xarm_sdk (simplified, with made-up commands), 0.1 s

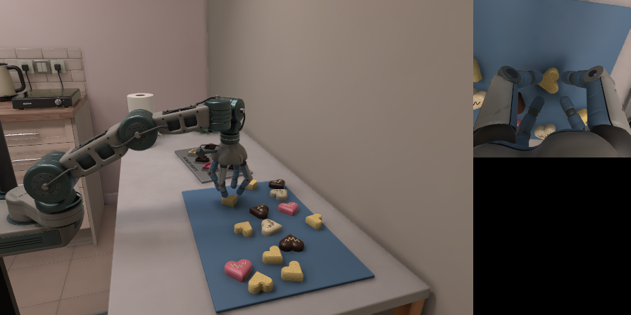R 656 -132 64, 0 0 -100, 65 76 -1, 50, tips 0 -35 158, 34 0 157, 0 34 157, -34 0 157. Base. Camera 394 -1010 517, 29 89 -35, 95 -30 1
arm.set_servo_cartesian([656.3, -132.3, 63.5, -179.6, 0.0, 139.8])
arm.set_gripper_position(262)
arm.move_thumb(0.0, -34.6, 157.6)
arm.move_index(34.3, 0.0, 157.2)
arm.move_middle(0.0, 33.9, 157.5)
arm.move_ring(-34.3, 0.0, 157.3)
base.move(0.0, 0.0, 0.0)

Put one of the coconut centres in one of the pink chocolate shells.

arm.set_servo_cartesian([657.1, -132.2, 49.0, -180.1, 0.2, 139.7])
arm.set_gripper_position(264)
arm.move_thumb(0.0, -34.9, 157.5)
arm.move_index(34.9, 0.0, 157.0)
arm.move_ring(-34.3, 0.0, 156.9)
